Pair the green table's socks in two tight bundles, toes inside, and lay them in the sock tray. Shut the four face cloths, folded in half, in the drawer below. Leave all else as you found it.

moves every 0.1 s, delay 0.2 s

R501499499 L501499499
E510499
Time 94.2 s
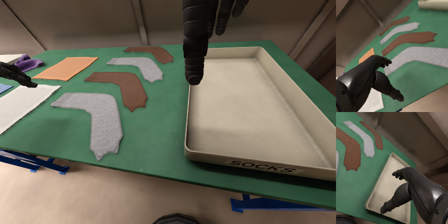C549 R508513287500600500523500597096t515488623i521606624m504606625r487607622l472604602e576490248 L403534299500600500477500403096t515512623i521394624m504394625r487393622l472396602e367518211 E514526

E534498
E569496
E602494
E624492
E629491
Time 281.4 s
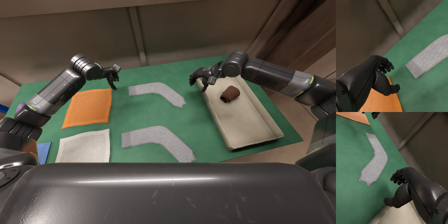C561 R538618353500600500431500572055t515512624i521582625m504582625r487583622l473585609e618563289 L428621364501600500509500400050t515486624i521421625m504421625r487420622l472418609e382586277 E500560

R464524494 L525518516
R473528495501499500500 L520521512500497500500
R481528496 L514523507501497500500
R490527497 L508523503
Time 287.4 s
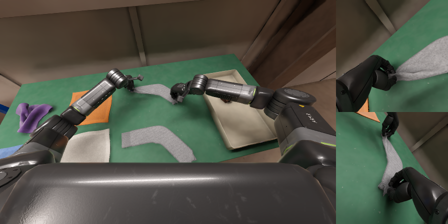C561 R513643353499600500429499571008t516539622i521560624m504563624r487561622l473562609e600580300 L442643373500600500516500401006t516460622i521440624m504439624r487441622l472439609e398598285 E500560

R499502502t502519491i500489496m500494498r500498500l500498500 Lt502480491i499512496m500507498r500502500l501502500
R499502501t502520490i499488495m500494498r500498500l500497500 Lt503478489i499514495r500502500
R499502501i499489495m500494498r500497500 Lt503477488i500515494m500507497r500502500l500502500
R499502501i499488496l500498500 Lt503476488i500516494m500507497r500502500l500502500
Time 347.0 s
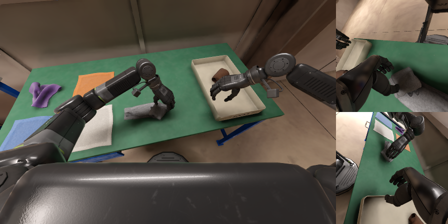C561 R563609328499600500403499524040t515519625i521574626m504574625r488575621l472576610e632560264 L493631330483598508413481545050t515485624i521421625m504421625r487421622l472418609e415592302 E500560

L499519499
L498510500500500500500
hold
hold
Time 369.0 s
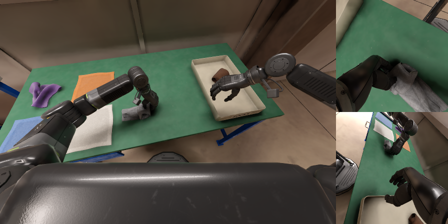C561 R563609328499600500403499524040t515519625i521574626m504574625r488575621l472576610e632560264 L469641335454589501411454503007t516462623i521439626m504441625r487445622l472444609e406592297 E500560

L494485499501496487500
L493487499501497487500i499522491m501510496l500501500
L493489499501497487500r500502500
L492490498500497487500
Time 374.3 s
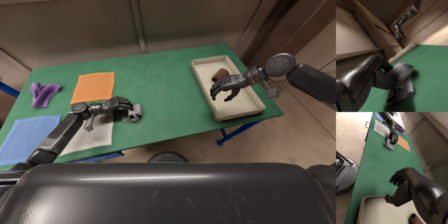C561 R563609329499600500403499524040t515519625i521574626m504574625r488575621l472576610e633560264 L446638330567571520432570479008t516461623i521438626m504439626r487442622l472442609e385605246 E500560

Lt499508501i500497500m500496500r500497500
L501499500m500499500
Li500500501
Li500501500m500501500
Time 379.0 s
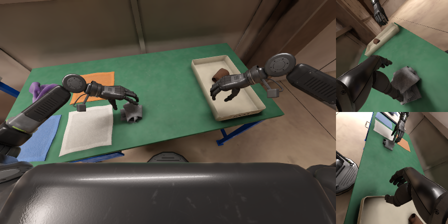C561 R563609328499600500403499524040t515519625i521574626m504574625r488575621l472576610e633560264 L447624329515599503404516479096t515512623i521398625m504394625r487394622l473398603e373584260 E500560

L504508500500501501500
L503508500500501502500
L502509500
L502511500499500501500m500501500l499498499
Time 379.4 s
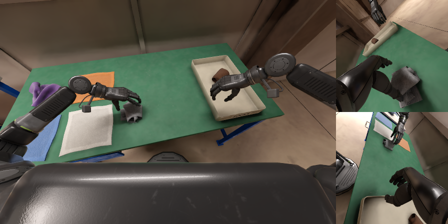C561 R563609328499600500403499524040t515519625i521574626m504574625r488575621l472576610e633560264 L449627329514599503403514480096t515512623i521398625m504394625r487394622l473398603e375586262 E500560

L501511500499500501500
L502511500500500502500t500499500
L503510500500500502500
L504510500500500502500
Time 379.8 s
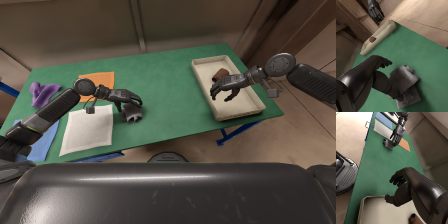C561 R563609328499600500403499524040t515519625i521574626m504574625r488575621l472576610e633560264 L449631329512599502403512480096t515512623i521398625m504394625r487394622l472396603e376588263 E500560

L505509501499500503500
L505509501
L505509501500500503500t500501500
L504510500500500504500
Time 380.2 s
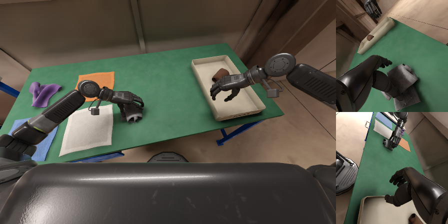C561 R563609329499600500403499524040t515519625i521574626m504574625r488575621l472576610e633560264 L451635329509600501402509480096t515511623i521398625m504394625r487394622l472396602e378590264 E500560

L503510500499500505500
L502509501499499506500
L502508501499500505500
L502506500499500504500
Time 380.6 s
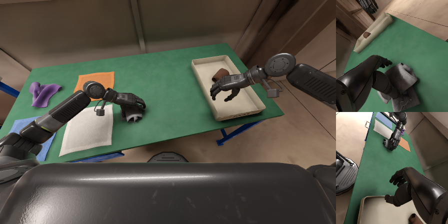C561 R563609328499600500403499524040t515519625i521574626m504574625r488575621l472576610e633560264 L452639329503600500402503480096t515512623i521398625m504394625r487394622l472396602e380592266 E500560

hold
hold
hold
hold
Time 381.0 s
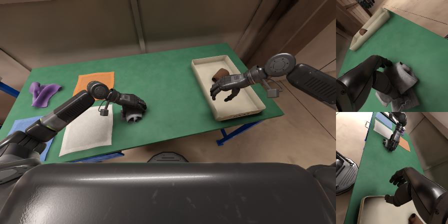C561 R563609328499600500403499524040t515519625i521574626m504574625r488575621l472576610e633560264 L453642329499600499402498480096t515512623i521398625m504394625r487394622l472396602e381593268 E500560

hold
L497499499501500499500t500497501i500499500m500501500r500505500l500504502
L495499499501500498500t500490503i500502501m500503501r500507500l500505503
L495499499501500498500t500495501i500502500m500505500r500503500l500502501
L496500499t500492502i500504501r500504500l501503501
L497500499t500501499i500497499m500501499r500501500l501501501
L497500499t500498499i500498498m500504500r500503500l500501500
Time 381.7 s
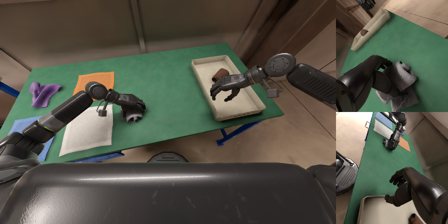C561 R563609328499600500403499524040t515519625i521574626m504574625r488575621l472576610e633560264 L451641329500600500402500480092t515506625i521400626m504398626r487399622l472400605e380592266 E500560

L497499499
L497499499t500497500m500505501r500503500
L497499499m500503500l500501501
L497500500t500497500i500499498m500504500r500503500l500502502
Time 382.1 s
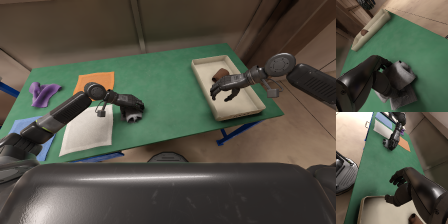C561 R563609328499600500403499524040t515519625i521574626m504574625r488575621l472576610e633560264 L450642329501600500402501480085t515503624i521404627m504402625r487402622l472403606e380592265 E500560

L497500500t500495501i500496499m500501500r500501500l500502501
L497500500t501481500i500502500m500504500r500502500
L497499499t502468498i500511502m500509500r500502500l500501501
L497499499t502465495i500517502m500511499r500503500l500502501
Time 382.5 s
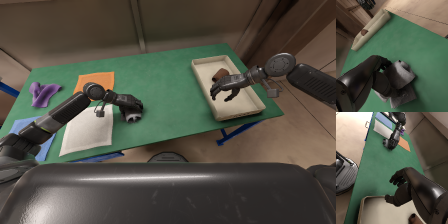C561 R563609328499600500403499524040t515519625i521574626m504574625r488575621l472576610e633560264 L449642329501600500402501480080t515500625i521403626m504406625r487405622l472405607e379591265 E500560

L497499499t502475494i500517499m500513499r500507500l500507502
L497500499t501489496i500509498m500510499r500509500
L497500499t500504501i500503498m500504500r500506500
L497500499t498513504i500503499m500503501r500509500l500506500
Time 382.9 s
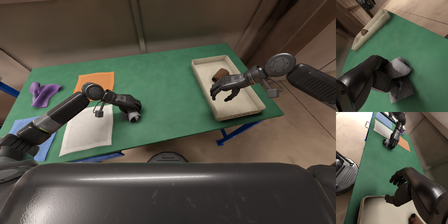C561 R563609328499600500403499524040t515519625i521574626m504574625r488575621l472576610e633560264 L448641329501600501402501480031t517464621i521419628m504418625r487409622l472409608e379591264 E500560

L497500499t498524504i500498499m500497501r500504500l499501499
L497500499t499517502i500502499m500501500r500506500l500508499
L497500499t500514501i500495500m500495500r500498500l500497499
L497499499t500504500i500499500m500499500r500500499l500499499
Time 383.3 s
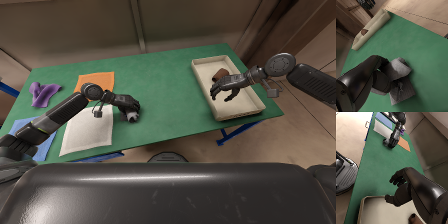C561 R563609328499600500403499524040t515519625i521574626m504574625r488575621l472576610e633560264 L447642329501600501402501480037t515475624i521422626m504422625r487419622l473418610e378590264 E500560

L497499499t500504500i500496500m500496500r500497500l500495500
L497499499t500501500i501500500m501500500r501500500l500499500
L497500499m500501500r501500500
L497500500t500498500i500503500m500503500r500502500l500502500
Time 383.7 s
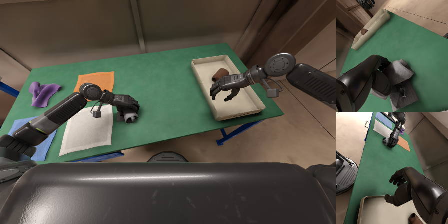C561 R563609328499600500403499524040t515519625i521574626m504574625r488575621l472576610e633560264 L446642328501600500402501480052t515487624i521419626m504419625r487419621l473417609e378590263 E500560

L497500500t500493500m500501500r499505500l500506500
L497499500t500487499i499505500m500502500r499505500
L498499499t501485498i500507499m500503499r500505500l500505500
Lt500491498m500504499r500505500l500504500
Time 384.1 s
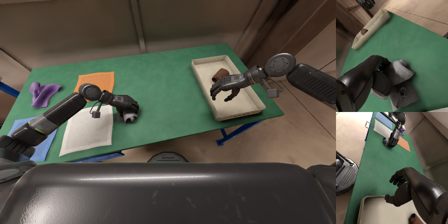C561 R563609328499600500403499524040t515519625i521574626m504574625r488575621l472576610e633560264 L445642328501600501402501480050t515485624i521421626m504420625r488421622l473419609e377589263 E500560

Lt500497500m500504500r500505500l500505500
Lt500502501r500505500l500504500
Ll500503500
Lt500502500m500501500r500503500l500503500
